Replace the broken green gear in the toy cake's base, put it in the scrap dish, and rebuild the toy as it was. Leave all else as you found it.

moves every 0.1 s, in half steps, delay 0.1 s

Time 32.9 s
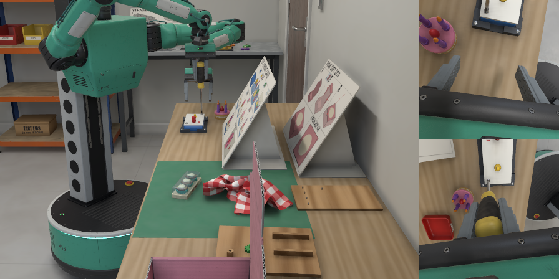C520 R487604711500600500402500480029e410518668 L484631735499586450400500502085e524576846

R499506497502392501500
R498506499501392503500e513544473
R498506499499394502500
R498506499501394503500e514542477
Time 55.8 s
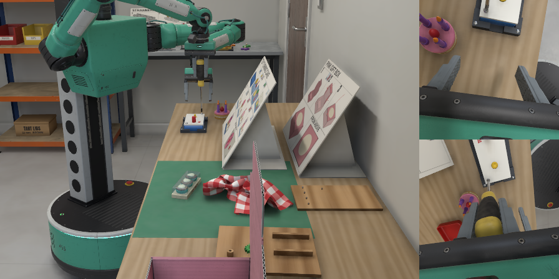C520 R487602711500600500402500522029e409515671 L484631735499586450400500502085e524576846

R497496501499562497500
R496498499
hold
R496498499500500500500
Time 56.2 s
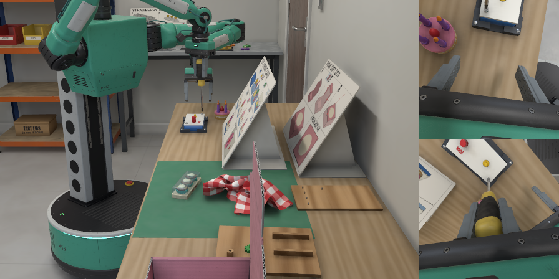C520 R487601711501600500423501564029e408509677 L484631735499586450400500502085e524576846

R497498501
R497500501
R498508499
R496516499
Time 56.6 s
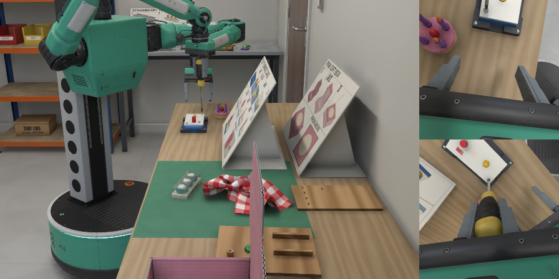C520 R487602711501600500423501564029e408510677 L484631735499586450400500502085e524576846

R496512499
R496506499500500500500
hold
hold
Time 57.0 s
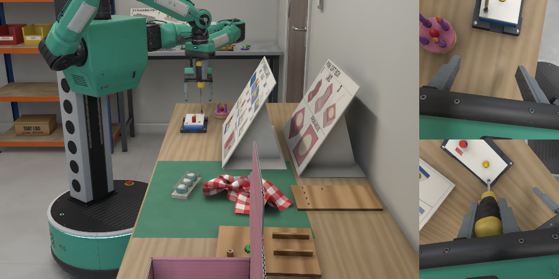C520 R487603711501600500423500564029e409510677 L484631735499586450400500502085e524576846

R498506499500456500500e508518484
R498506499500412500500
R499506497501396503500e510544457
R499506497501394503500
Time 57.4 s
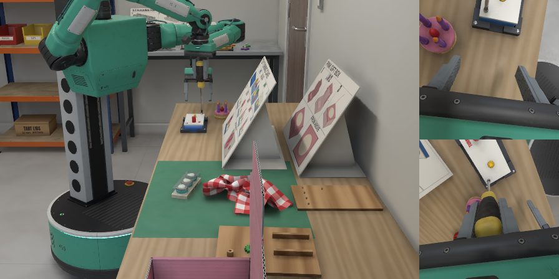C520 R487603711500600499404501528029e409513673 L484631735499586450400500502085e524576846

R499506497502394501500e511544459
R499506497502392501500
R498506499502392501500e511546466
R498506499501392503500
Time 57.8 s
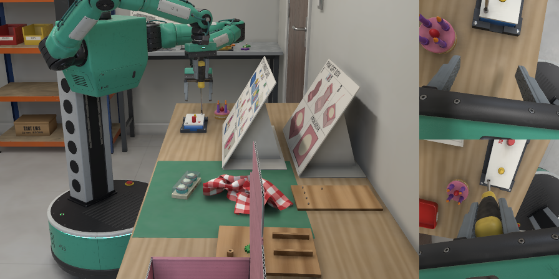C520 R487603711501600499412500452029e411521665 L484631735499586450400500502085e524576846

R498506499501392503500e513544475
R498506499501394503500
R498506499501394503500e513540479
R498506499501392503500
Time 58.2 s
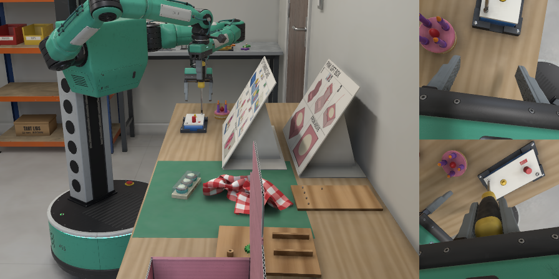C520 R488603711501600500472500404029e412529660 L484631735499586450400500502085e524576846

R497506501501394503500e511538485
R497506501499394502500
R497506501499394502500e511536487
R498504499501394503500
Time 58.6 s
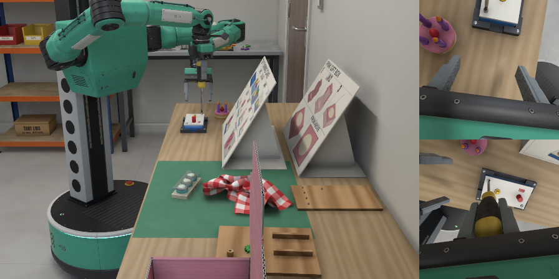C520 R488603711501600499548499412029e414536656 L484631735499586450400500502085e524576846

R496504499501392503500e510536489
R496504501500392500500
R496504501500394500500e507528492
R496504501499394502500
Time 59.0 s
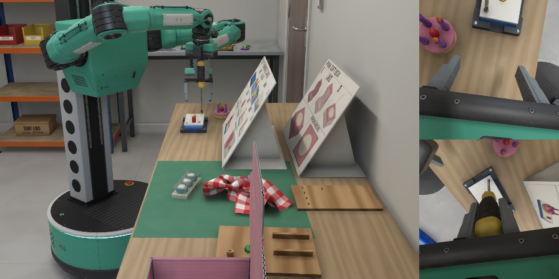C520 R488603712501600500596500471029e416543654 L484631735499586450400500502085e524576846

R496504501499392502500e508528494
R496504501500394500500
R494504498500394500500e506528494
R496504499500400500500
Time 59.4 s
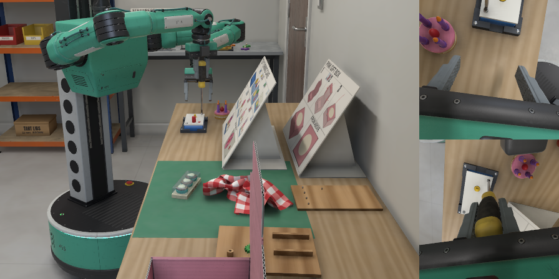C520 R488603712500600500588500547029e417548653 L484631735499586450400500502085e524576846

R496494499500440500500
R498486499500490500500
R498486499500544500500e498482506
R498492499500582500500e496474507
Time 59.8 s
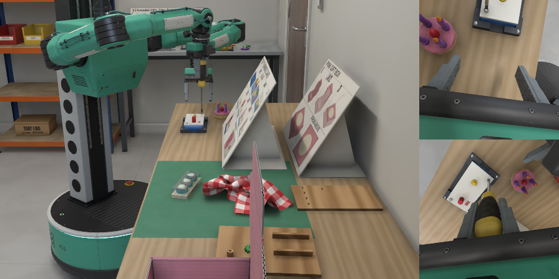C520 R488602712500600500571500571029e417550652 L484631735499586450400500502085e524576846

R501496498499600497500e496476507
R501498498499604497500
R499498497500604500500e497478508
R496498499500604500500
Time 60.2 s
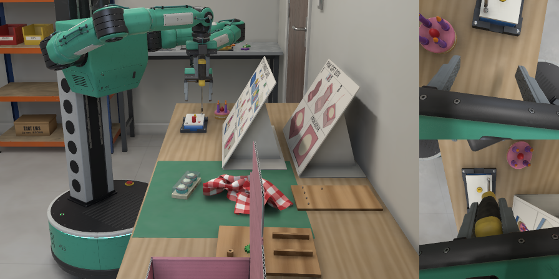C520 R488602712500600500600500505029e416545653 L484631735499586450400500502085e524576846

R498496499500606500500e495474509
R499498497501604498500
R497498497499604497500e494474511
R495498496500604500500
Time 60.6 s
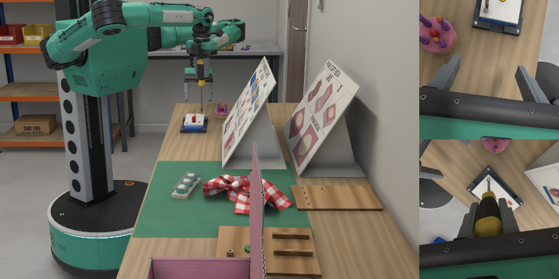C520 R488601711500600500574500433029e415539655 L484631735499586450400500502085e524576846

R496496499500604500500e496474513
R497498497500604500500
R497498497498604499500e492468516
R496498499501604498500
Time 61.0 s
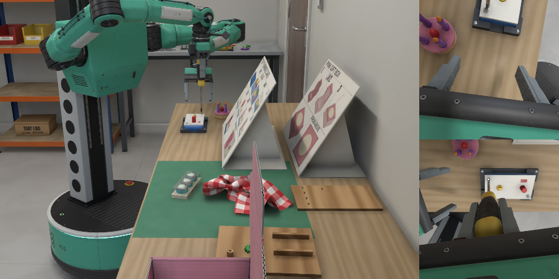C520 R488602711500600500496500400029e413531658 L484631735499586450400500502085e524576846

R494496500501604498500e492466518
R494498500500604500500
R496498499498604499500e496466526
R496498499498604499500
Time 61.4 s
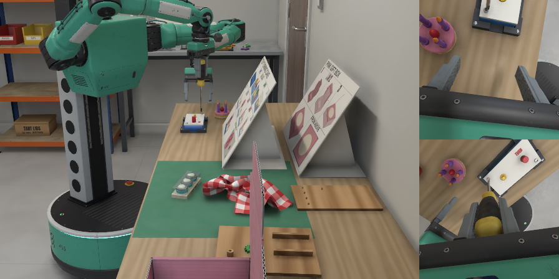C520 R487602711500600500434500425029e411526662 L484631735499586450400500502085e524576846

R494496500501604498500e492466529
R494498500501604498500
R496496501498604499500e496466537
R497498501498606499500
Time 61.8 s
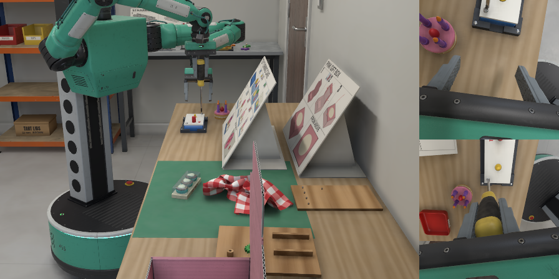C520 R487602711500600500400500493029e409518668 L484631735499586450400500502085e524576846

R497498503501604498500e496464543
R496498501501598498500
R496496501498560499500
R498498499500522500500
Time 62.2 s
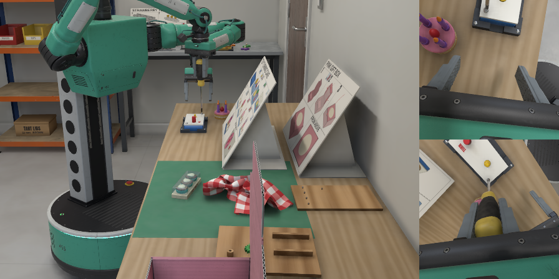C520 R487601711500600500420500561029e408510677 L484631735499586450400500502085e524576846

R498498499500504500500
hold
hold
hold
hold
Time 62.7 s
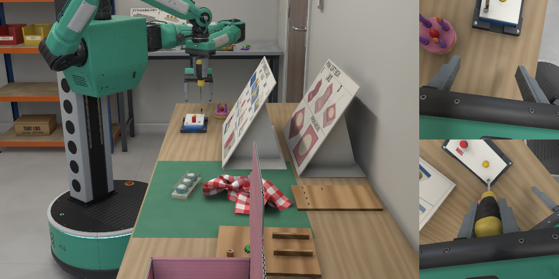C520 R487601711500600500423500564029e408509678 L484631735499586450400500502085e524576846

R498508499
R498516499
R498514499
hold
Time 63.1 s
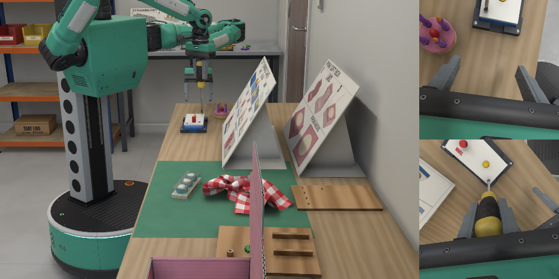C520 R487603711500600500423500564029e409510678 L484631735499586450400500502085e524576846

R496506499
hold
R496506499500494500500
R496506499500456500500
R499506497502416501500e508532463
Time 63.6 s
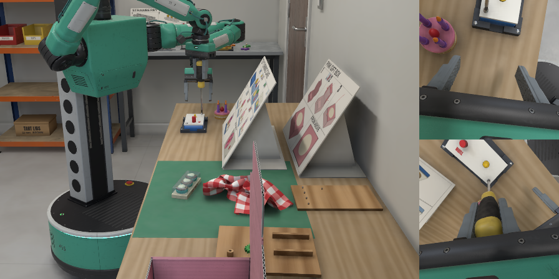C520 R487603711500600499420500560029e409511676 L484631735499586450400500502085e524576846

R499506496502398501500
R499506497502394501500
R499506497502394501500e511544459
R499506497502392501500
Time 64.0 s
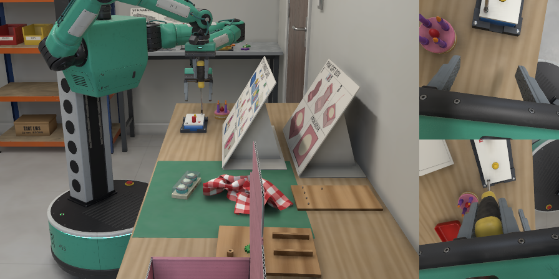C520 R487603711500600499400500499029e410517669 L484631735499586450400500502085e524576846

R498506499502394501500e511544468
R498506499502394501500
R498506499501394503500e513544475
R498506499501392503500
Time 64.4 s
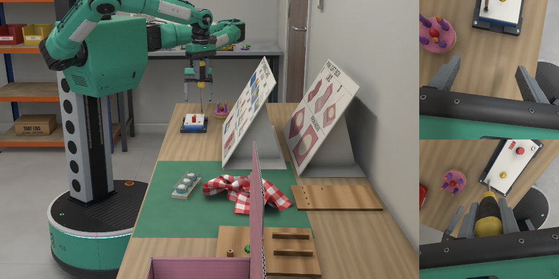C520 R488603711501600500437500423029e412527661 L484631735499586450400500502085e524576846

R498506499501392503500e513542479
R498506499501392503500
R497506501499392502500e512538483
R497506501499392502500
